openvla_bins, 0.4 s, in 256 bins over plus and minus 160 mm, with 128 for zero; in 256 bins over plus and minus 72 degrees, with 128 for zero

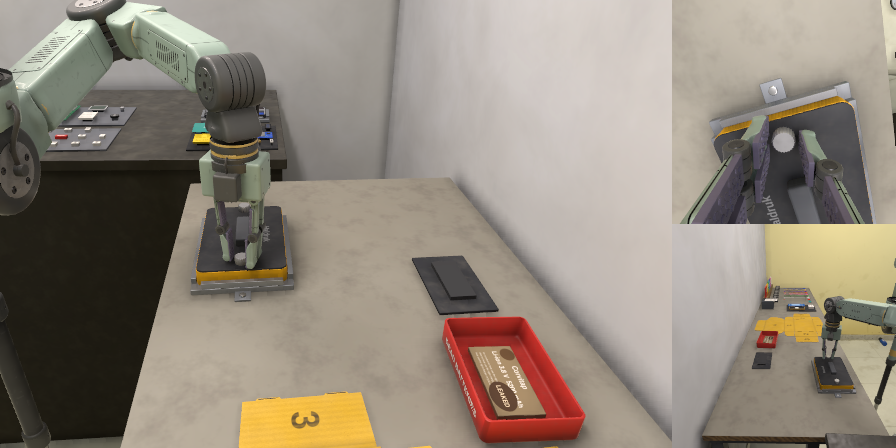R -141 37 762, -3 88 47, -99 -10 12, 26. Base. Camera 459, 3 -88 -47

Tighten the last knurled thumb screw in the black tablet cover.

128 128 128 129 92 108 31 128 128 128
